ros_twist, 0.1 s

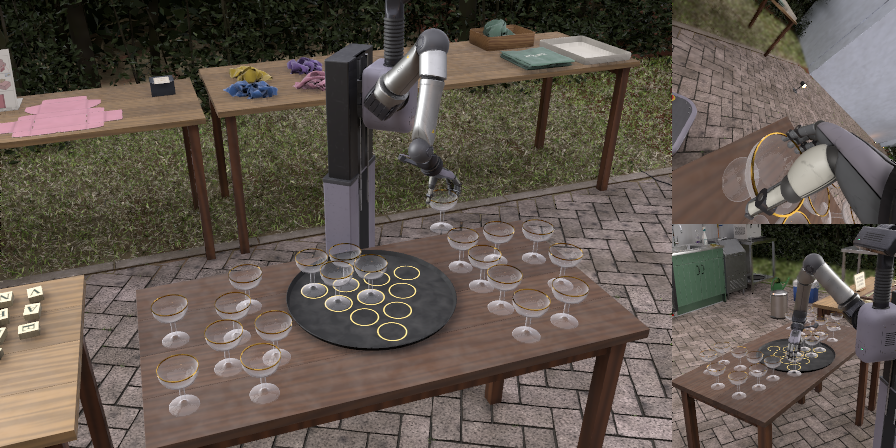R 303 -295 173, 0 0 -100, 55 83 0, 81, tips 13 -10 103, 18 83 105, 3 84 106, -11 84 102. Base. Camera 718 -2039 1055, -35 80 -48, 92 39 -3

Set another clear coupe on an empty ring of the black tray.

twist: {linear: {x: -0.025, y: -0.041, z: 0.116}, angular: {x: 0.00, y: -0.02, z: -0.28}}
gripper: {position: 0.066}
thumb: {thumb_x: 0.000, thumb_y: 0.000, thumb_z: 0.000}
index: {index_x: 0.000, index_y: 0.000, index_z: 0.000}
middle: {middle_x: 0.000, middle_y: 0.000, middle_z: 0.000}
ring: {ring_x: 0.000, ring_y: 0.000, ring_z: 0.000}
cmd_vel: {linear: {x: 0.000, y: 0.000}, angular: {z: 0.00}}
